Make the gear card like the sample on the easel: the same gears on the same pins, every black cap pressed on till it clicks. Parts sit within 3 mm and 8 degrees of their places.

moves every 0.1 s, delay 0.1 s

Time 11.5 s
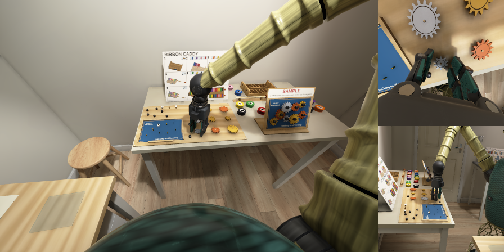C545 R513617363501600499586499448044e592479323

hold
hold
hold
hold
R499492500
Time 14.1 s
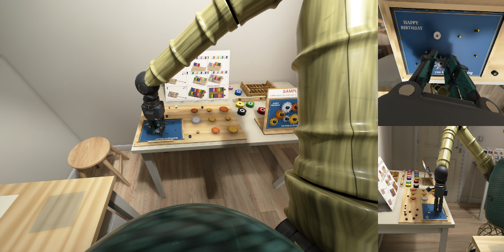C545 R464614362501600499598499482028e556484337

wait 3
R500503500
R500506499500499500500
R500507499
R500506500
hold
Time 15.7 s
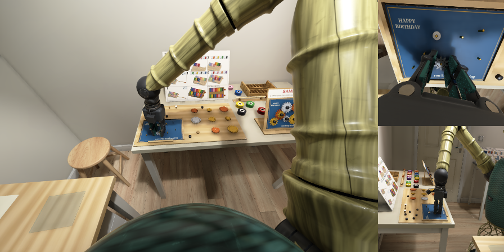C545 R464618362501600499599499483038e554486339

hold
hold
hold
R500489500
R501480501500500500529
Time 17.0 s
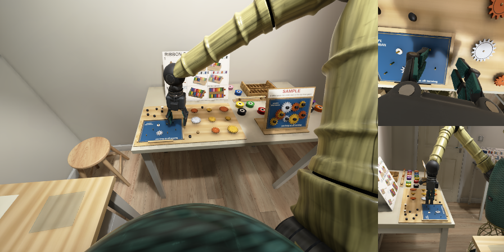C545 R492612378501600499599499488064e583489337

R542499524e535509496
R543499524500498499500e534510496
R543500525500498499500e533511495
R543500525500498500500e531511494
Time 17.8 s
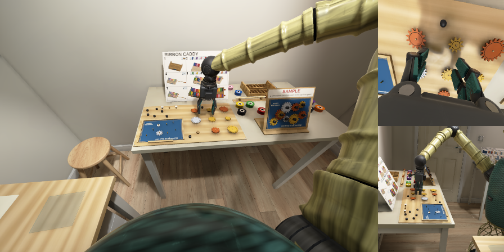C545 R527612398500600499600499494064e610498334

R543500525501498499500e524512494
R541500524501498500500e522512494
R536499520500498500500e518511495
R531500517e514510496
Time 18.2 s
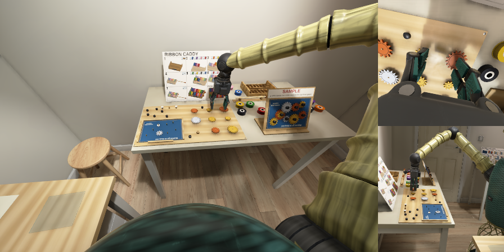C545 R546612409500600500600500497064e621504331

R522502513501499499500e509507499
R514504508e505505500
R506502504
hold
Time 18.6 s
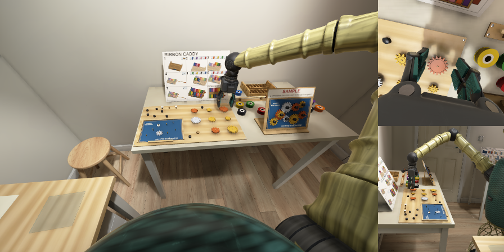C545 R555613414500600500600500498064e626508330

hold
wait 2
R500500500
hold
R498505498499505500500
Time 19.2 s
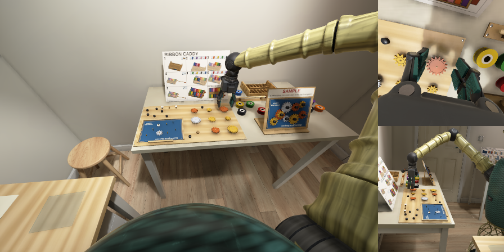C545 R555613414501600500600499498064e626508330

R496510496499509500500
R496510497500506500500
R499507499
hold
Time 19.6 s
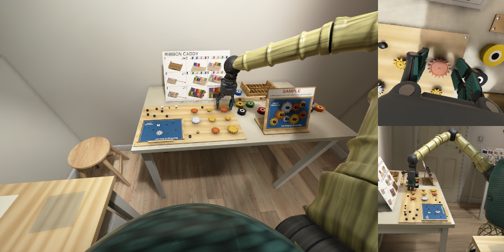C545 R554616413501600499600499490064e625508331

hold
R499499499500500500482
R499499499
hold
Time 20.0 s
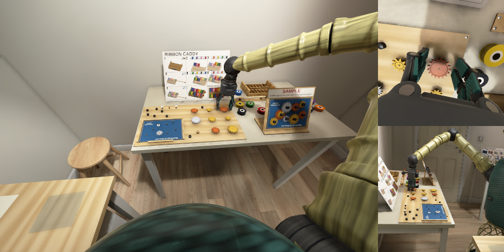C545 R554617413501600499600499490054e624508331

hold
hold
hold
R500492500
R498484499e502496496
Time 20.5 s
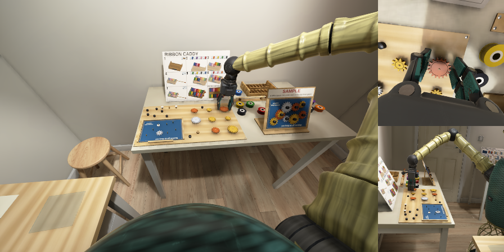C545 R554616413500600499600500490054e625507331

R488485495e497494498
R476491490e489492502
R464496485500499500500e481490506
R456498482500498500500e477489508
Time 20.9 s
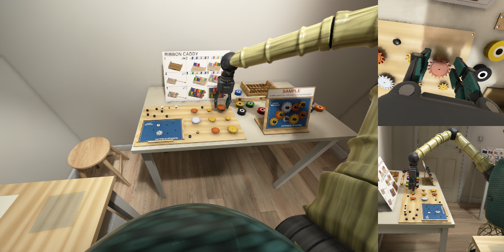C545 R547612410501600500600499490054e623505330

R454500480e474489510
R453500480499499500500e473489509
R454499480499499501500e472490509
R454500480500498501500e472491509
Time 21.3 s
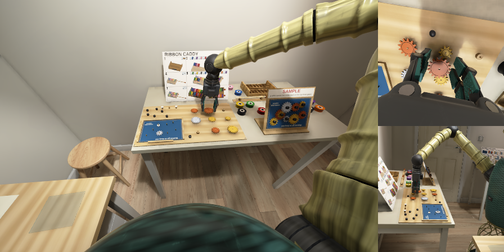C545 R527611401501600499600499492054e611500334

R454500480e470491509
R454500480500499501500e468492508
R454500480499498500500e468493508
R455499481e467493508
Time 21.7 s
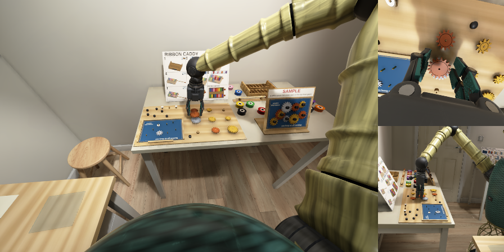C545 R507611392501600500600499495054e597495338

R454499481500499501500e466493507
R454500480e466494506
R455500480500498501500e464496506
R454500481e463496505
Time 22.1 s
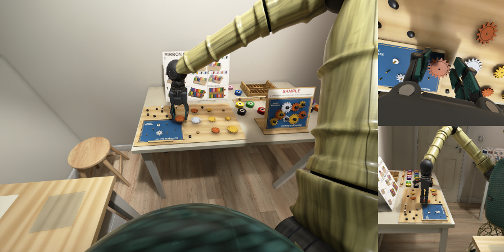C545 R484612383501600499600499497054e577492341

R454499480500499500500e462497504
R455499480500499500500e463498503
R459500482500498501500e467499502
R465501485e471499502
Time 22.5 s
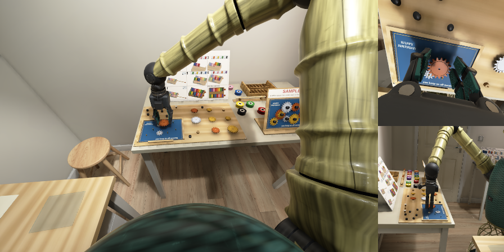C545 R467611375501600500600499499054e564490342

R473502489e477501502
R480504491
R488504494
R493503497500499500500
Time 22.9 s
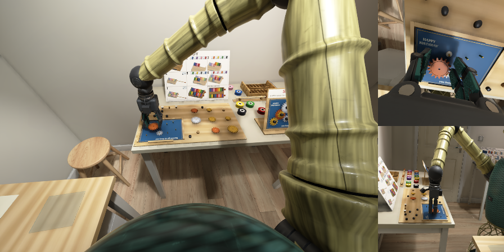C545 R456613370501600500600499500054e553490343

hold
hold
hold
R500500499
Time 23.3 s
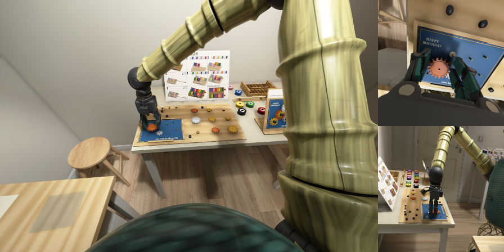C545 R455613370501600500600499500054e551491343

hold
hold
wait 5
R501502501
R501505501
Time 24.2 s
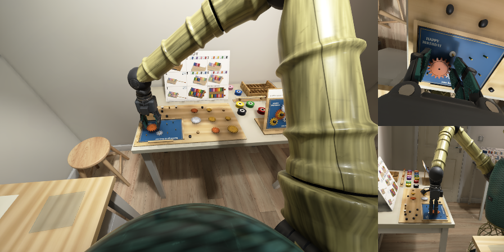C545 R455613370501600500600499500054e551491343

R501506500
R500505500
R500503500
hold
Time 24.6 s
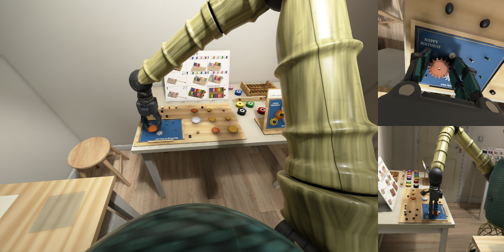C545 R455616370501600500600499500054e550491344

R500500499
hold
hold
hold
R500503500
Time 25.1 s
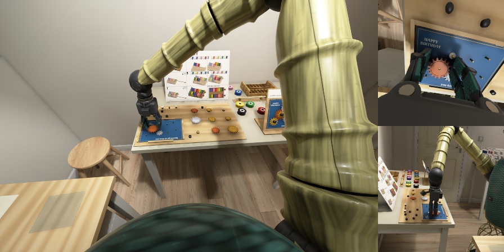C545 R455616370501600500600499500054e550491344

R500505500
hold
R500501500500500500510
R500500500500500500506
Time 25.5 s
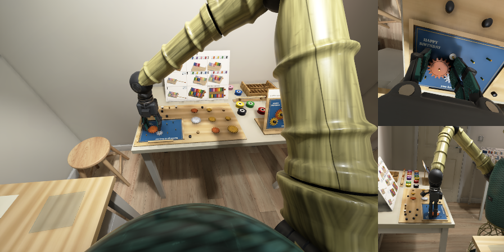C545 R455617370501600500600499500055e550492344

hold
hold
hold
hold
R499491499e504498499
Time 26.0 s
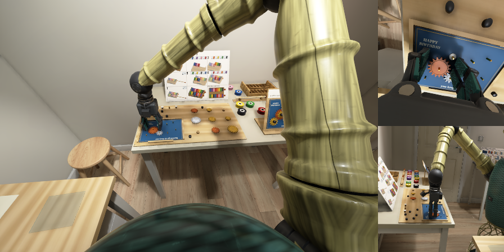C545 R455617370501600500600499500060e550492344

R501484500500500500492e509495496
R512485502e516494495
R524490505e525496496
R536495508500499500500e534497497
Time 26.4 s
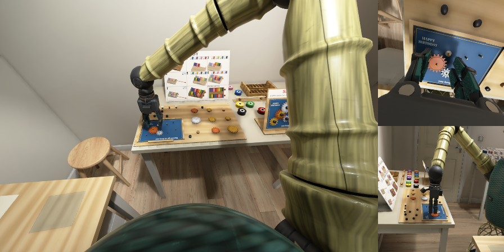C545 R459612371501600500600499500052e554490343

R544499509e539499496
R547500509500499500500e541500495
R546500509500498500500e541502494
R546500510e541503493
